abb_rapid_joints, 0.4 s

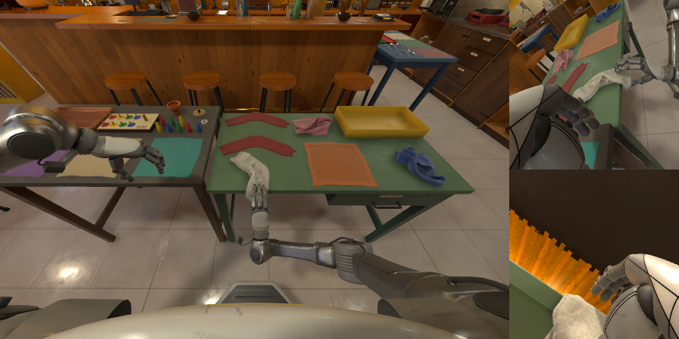R joints 25 14 -84 60 -97 -99 132, 519 -8 785, 100 0 -1, 1 0 100, 85, tips 10 1 134, 25 102 135, 6 102 135, -11 102 131. L joints 8 87 -5 135 99 -58 -15, 461 343 1000, 0 0 -100, -50 87 0, 69, tips 12 -8 134, 25 -94 135, 7 -93 135, -11 -94 131. Torso joints 721. Base. Head 0 50. Camera 131 2 1415, 64 0 -77, 0 -100 0
T_ROB_R: MoveAbsJ [24.9,14.1,-84.4,59.9,-97.4,-98.9,131.9], vmax, fine, tool0;
T_ROB_R: g_MoveTo 84.7;
T_ROB_R: Set_thumb [10.4,0.8,134.0];
T_ROB_R: Set_index [24.9,101.6,135.3];
T_ROB_R: Set_middle [6.4,101.8,135.2];
T_ROB_R: Set_ring [-11.4,102.0,131.3];
T_ROB_L: MoveAbsJ [8.1,86.8,-4.6,134.5,98.8,-58.3,-15.3], vmax, fine, tool0;
T_ROB_L: g_MoveTo 69.2;
T_ROB_L: Set_thumb [11.6,-8.1,134.1];
T_ROB_L: Set_index [25.0,-93.7,135.5];
T_ROB_L: Set_middle [6.6,-93.4,135.4];
T_ROB_L: Set_ring [-11.5,-94.2,131.4];
Set_torso [721.0];
Set_base [0.0,0.0,0.0];
Set_head [-0.1,49.9];

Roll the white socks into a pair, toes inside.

T_ROB_R: MoveAbsJ [24.9,14.3,-84.4,60.4,-97.4,-98.8,131.6], vmax, fine, tool0;
T_ROB_R: g_MoveTo 81.7;
T_ROB_R: Set_thumb [10.4,2.7,134.0];
T_ROB_R: Set_index [24.9,99.1,135.3];
T_ROB_R: Set_middle [6.3,100.9,135.2];
T_ROB_R: Set_ring [-11.4,99.5,131.3];
T_ROB_L: g_MoveTo 69.3;
T_ROB_L: Set_thumb [11.4,-7.7,134.0];
T_ROB_L: Set_index [25.0,-94.1,135.5];
T_ROB_L: Set_middle [6.5,-93.3,135.5];
T_ROB_L: Set_ring [-11.4,-94.7,131.3];
Set_base [-0.1,0.0,0.0];
